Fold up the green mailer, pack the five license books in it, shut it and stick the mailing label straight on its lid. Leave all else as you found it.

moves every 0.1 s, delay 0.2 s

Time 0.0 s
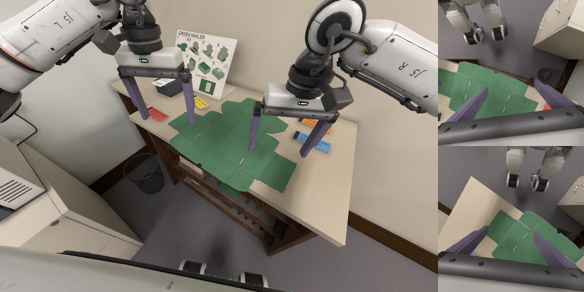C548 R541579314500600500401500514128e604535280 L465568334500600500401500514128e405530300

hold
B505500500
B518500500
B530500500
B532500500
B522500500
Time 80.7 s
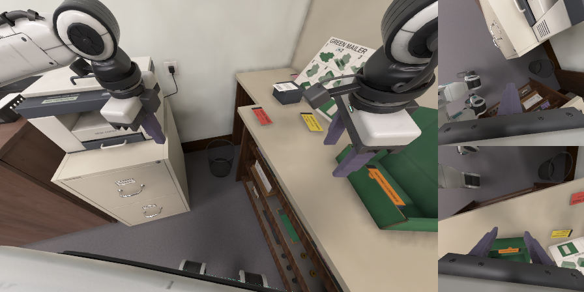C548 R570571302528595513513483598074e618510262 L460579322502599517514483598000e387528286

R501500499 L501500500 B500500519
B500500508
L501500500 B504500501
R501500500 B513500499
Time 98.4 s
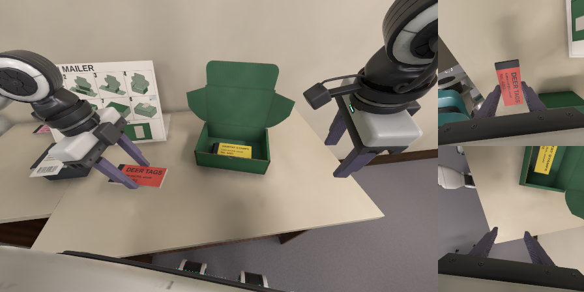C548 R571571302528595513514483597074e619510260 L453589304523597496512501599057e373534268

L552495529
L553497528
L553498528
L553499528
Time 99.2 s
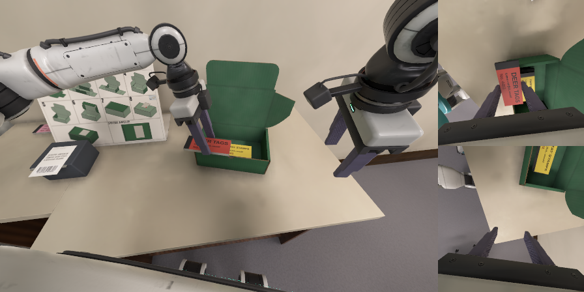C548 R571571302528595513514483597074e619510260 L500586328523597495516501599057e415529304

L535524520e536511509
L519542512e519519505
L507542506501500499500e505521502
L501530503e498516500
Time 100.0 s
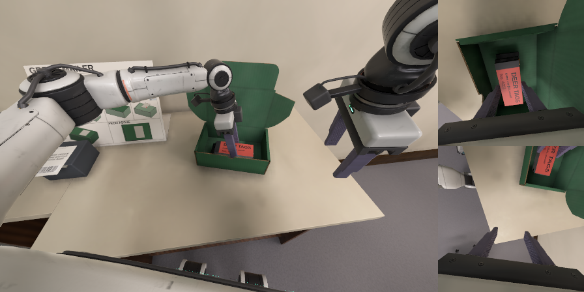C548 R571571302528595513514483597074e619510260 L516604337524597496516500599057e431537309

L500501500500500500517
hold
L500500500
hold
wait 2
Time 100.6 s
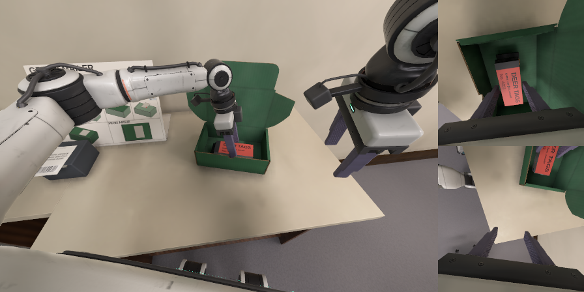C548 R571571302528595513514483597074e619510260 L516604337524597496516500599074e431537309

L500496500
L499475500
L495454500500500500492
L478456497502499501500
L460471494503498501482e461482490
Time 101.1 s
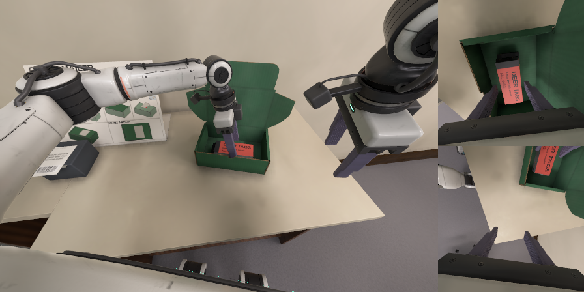C548 R571571302528595513514483597074e619510260 L516596337524597497516500599074e430532309

L447485493504497501500
L442494492504497502489
L441498491503498502500
L441498491503498502490
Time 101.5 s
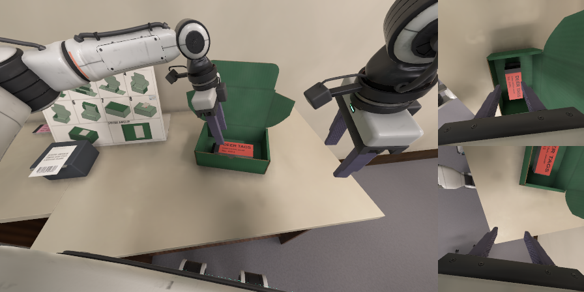C548 R571571302528595513514483597074e619510260 L497585334523597503512494599046e410528302

L440498491504497502500e452501468
L440498491504497502490e455500464
L440498491504497502500e459503461
L440498491504497502490e461507457
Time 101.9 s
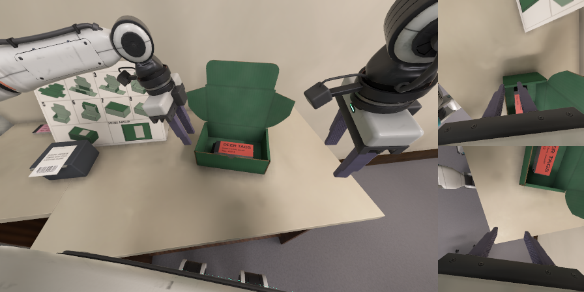C548 R571571302528595513514483597074e619510260 L472584330520597510508488599026e389529288

L440497491504497502500e465508454
L440497492504497503493e470507453
L441498493504497503500
L441497494505497503494
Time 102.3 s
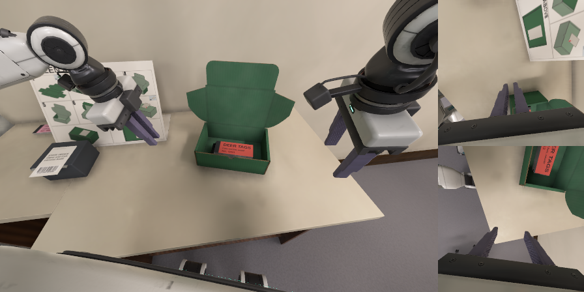C548 R571571302528595513514483597074e619510260 L445582326517597518504481598006e373532267

L441497496506496503500
L441497499507495503500
L441497502509494504500
L441496504510494504500
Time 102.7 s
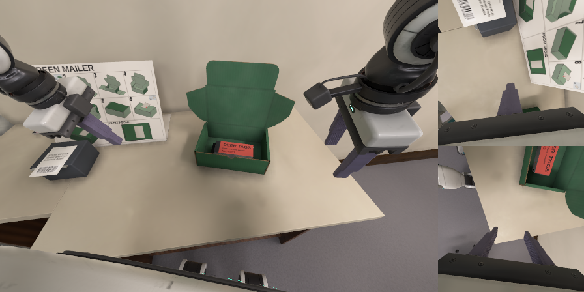C548 R571571302528595513514483597074e619510260 L419581324513595527500472596000e365537246

L441495506510493504500e499511463
L441496508511493504500e500510466
L441496509512493504500e502509468
L441495507511492505500e503508474
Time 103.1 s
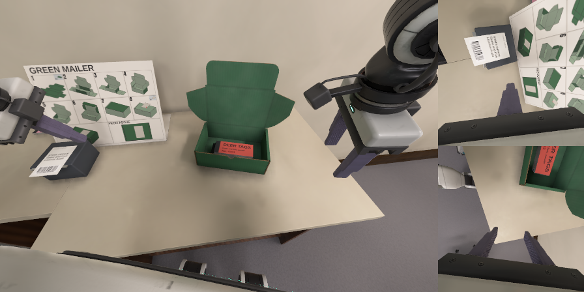C548 R571571302528595513514483597074e619511260 L393579326505590542492458590000e364541228

L442495507511492505500e503507476
L441495507512493504500e504507479
L441494507512493504500e504509483
L441494508512492505500e503505488
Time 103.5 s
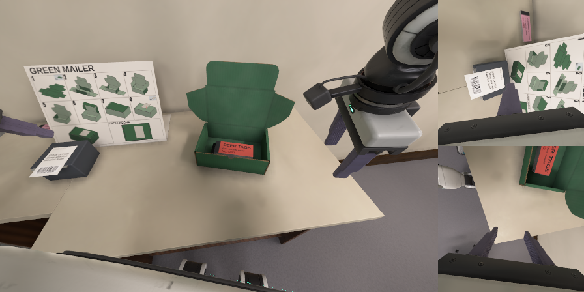C548 R571571302528595513514483597074e619510260 L367577329493582557486443581000e366544218

L442495508512492505500e502504493
L442494511512492504500e501504498
L445495518513492504500e499504507
L449495527513492505500e497501515
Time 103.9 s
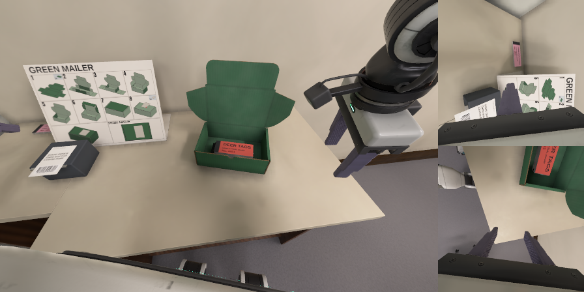C548 R571571302528595513514483597074e619510260 L340575332482570569482428568000e367546214

L455495537513492505500e495496525
L463496541512492505500e496494528
L480498527508495503500
L495498510
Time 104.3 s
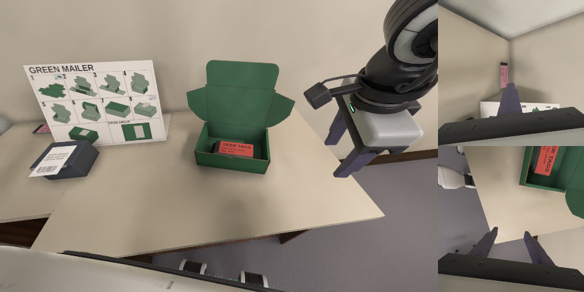C548 R571571302528595513514483597074e619510260 L319573345469555578480416551000e365545224

hold
hold
hold
hold
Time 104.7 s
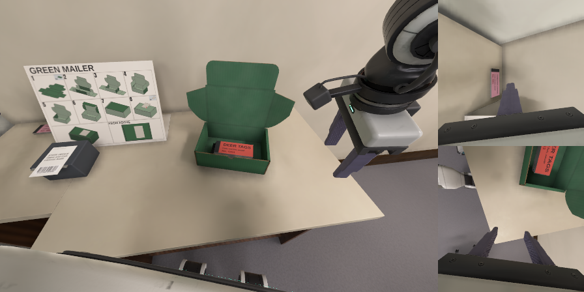C548 R571571302528595513514483597074e619510260 L315573349466550580480413546000e365545226

L501500501
hold
hold
hold
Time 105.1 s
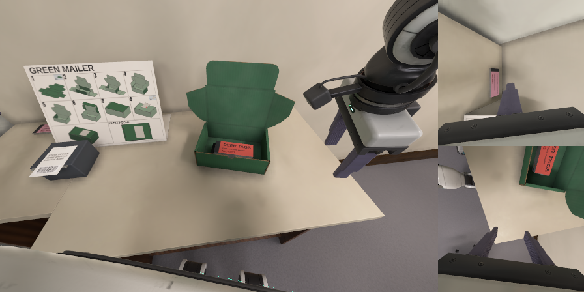C548 R571571302528595513514483597074e619510260 L315573350466550580480413546000e365545226

R500502500 L500502500
R500508500e500509500 L500508500e500508500
R500516500e500518500 L500516500e500517500
R500522500e500522500 L500523500e500522500
R500526500e501523501 L500526501e500521500
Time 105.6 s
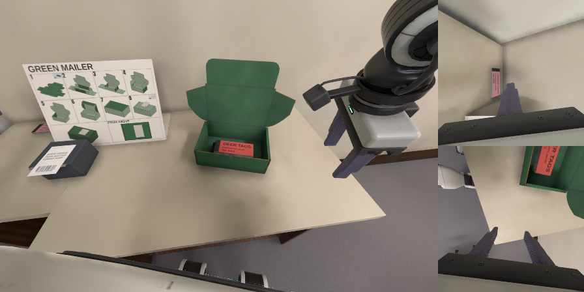C548 R571572302528595513514483597074e619511260 L315573350466550579480413546000e365545226

R500524500e501521501 L500523500e500519500
R500519500e500518500 L500518500e500518500
R500517500e500518499 L500517500e500518500
R500519500e500520499 L500519500e500520500
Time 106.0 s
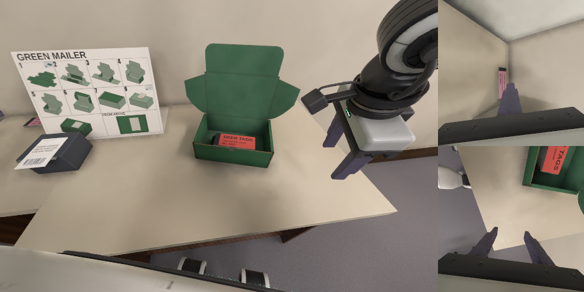C548 R570573302528595513514483597074e619511260 L315575350466550580480413546000e365545226

R500517500e500520499 L500517500e500522500
R500510500e499514499 L500511500e500517500
R500503500
hold
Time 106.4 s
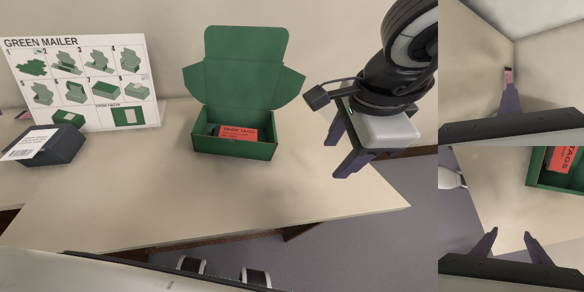C548 R571571302528595513514483598074e619510260 L315572350466550580480413546000e365545226

hold
hold
hold
L497508525
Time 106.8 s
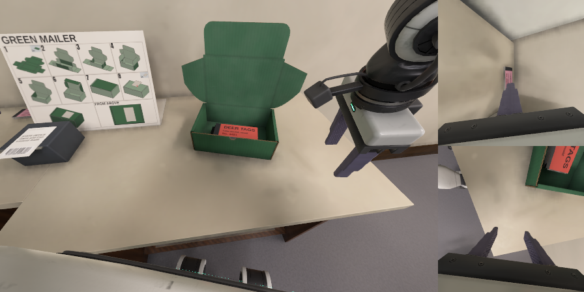C548 R571571302528595513514483597074e619510260 L316572350466550580480413546000e365545226

L493517550
L493521561
L492519557
L493515549500499501500
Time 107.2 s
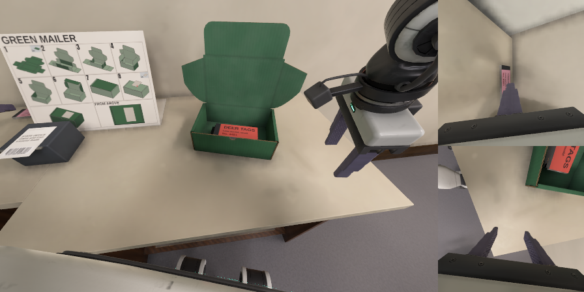C548 R571571302528595513514483597074e619510260 L313578367466550580480414546000e365539244

L493513542
L494514534
L497519519
L499518504
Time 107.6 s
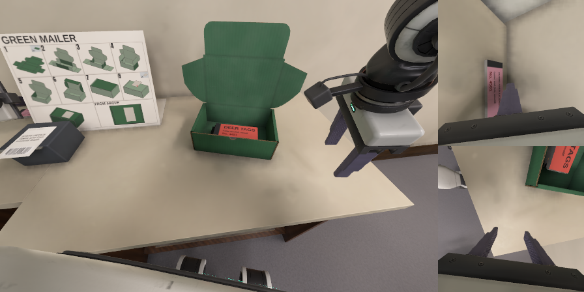C548 R571571302528595513514483597074e619510260 L310585386466550579480414546000e374539270

L500508492
L502502484
L503500477499500499500
L504501473497500498500
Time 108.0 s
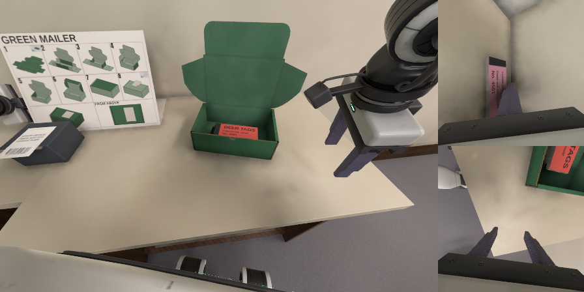C548 R571571302528595513514483597074e619510260 L310589384465550579480413546000e373540267

L505502470495500498500
L505502467495500498500
L505501466495500498500
L504501466494500497500
